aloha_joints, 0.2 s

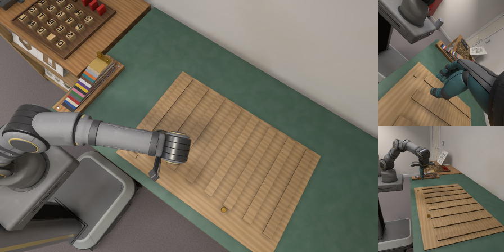R joints 42 43 -23 61 35 111 -149, 347 -308 986, 1 0 -100, 3 100 0, 28, tips 12 19 104, 18 59 105, 3 59 105. Torso joints 511. Base. Camera 246 -505 1702, 30 17 -94, 58 -81 4
[0.728, 0.755, -0.403, 1.057, 0.609, 1.938, -2.593, 0.34, 0.012, 0.019, 0.104, 0.018, 0.059, 0.105, 0.003, 0.059, 0.105, 0.511, 0.000, 0.000, 0.000]

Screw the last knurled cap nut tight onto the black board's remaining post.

[0.749, 0.817, -0.393, 1.149, 0.588, 1.807, -2.683, 0.35, 0.012, 0.019, 0.105, 0.017, 0.060, 0.105, 0.003, 0.060, 0.105, 0.511, 0.000, 0.000, 0.000]
